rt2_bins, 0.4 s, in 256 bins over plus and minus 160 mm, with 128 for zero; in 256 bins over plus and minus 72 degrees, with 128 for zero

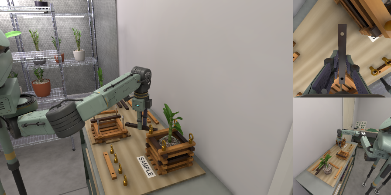R 716 -131 929, 1 0 -100, -69 -72 -1, 17. Base. Camera 396 -921 1454, 37 84 -41, 92 -39 2

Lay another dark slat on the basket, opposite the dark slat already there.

0 85 127 165 127 128 185 235 128 128 128
